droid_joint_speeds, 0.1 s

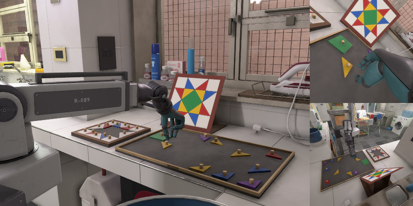R joints 27 86 18 12 -51 -20, 605 -231 934, 1 1 -100, 98 -20 0, 22, tips 15 29 122, 24 66 123, 7 66 123, -9 32 79, -18 32 70. Torso joints 666. Base. Camera -388 -659 1307, 87 44 -21, 44 -90 -3

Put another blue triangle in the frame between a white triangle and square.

[0.48, 0.01, 0.012, 0.32, -0.13, -0.56, 0.76, 0.000, 0.000, 0.000, 0.000, 0.000, 0.000, 0.000, 0.000, 0.000, 0.000, 0.000, 0.000, 0.000, 0.000, 0.000, 0.000, 0.000, 0.000, 0.00]
